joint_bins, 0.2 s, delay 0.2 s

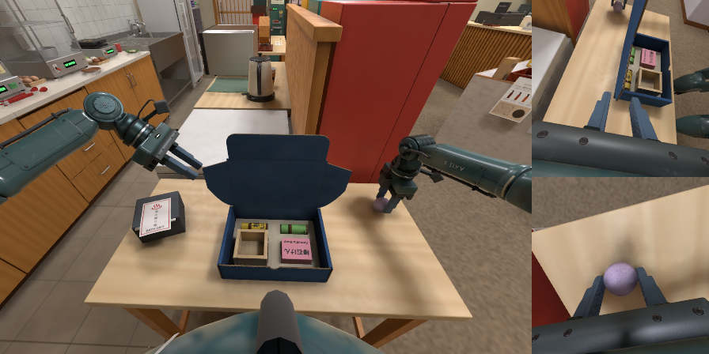R joints 77 42 -93 59 -92 75 -73, 570 -354 35, 0 1 -100, -100 -1 0, 49. L joints 65 54 -57 89 115 -79 -61, 498 197 210, 0 -72 -70, -100 0 0, 30. Torso joints 399. Base. Camera 113 4 532, 75 3 -66, 4 -100 0

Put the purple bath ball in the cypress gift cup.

138 138 130 150 128 139 138 108 128 128 128 128 128 128 128 69 128 128 128 128
